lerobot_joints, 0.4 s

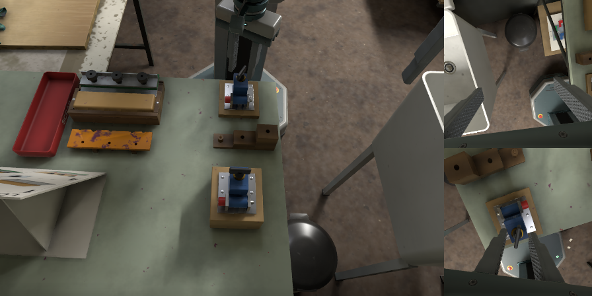R joints 129 11 -118 125 115 -56 120, 413 -5 905, 0 0 -100, -40 -91 0, 40. L joints 134 48 -114 94 -61 98 -138, 572 337 1095, 0 0 -100, 0 -100 0, 128. Torso joints 573. Base. Camera 938 -27 1451, -48 -1 -88, -9 100 4
{"right_j1.pos": 128.8, "right_j2.pos": 11.1, "right_j3.pos": -117.6, "right_j4.pos": 125.1, "right_j5.pos": 115.4, "right_j6.pos": -55.8, "right_j7.pos": 120.4, "right_grip.pos": 31, "left_j1.pos": 133.6, "left_j2.pos": 47.8, "left_j3.pos": -113.7, "left_j4.pos": 94.0, "left_j5.pos": -61.4, "left_j6.pos": 98.3, "left_j7.pos": -137.7, "left_grip.pos": 100, "t1.pos": 572.7, "forward.pos": 0.0, "left.pos": 0.0, "turn_left.pos": 0.0}

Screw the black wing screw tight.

{"right_j1.pos": 132.0, "right_j2.pos": 13.4, "right_j3.pos": -114.1, "right_j4.pos": 121.5, "right_j5.pos": 122.2, "right_j6.pos": -61.4, "right_j7.pos": 114.6, "right_grip.pos": 31, "left_j1.pos": 133.6, "left_j2.pos": 47.8, "left_j3.pos": -113.7, "left_j4.pos": 94.0, "left_j5.pos": -61.4, "left_j6.pos": 98.3, "left_j7.pos": -137.7, "left_grip.pos": 100, "t1.pos": 572.7, "forward.pos": 0.0, "left.pos": 0.1, "turn_left.pos": 0.0}
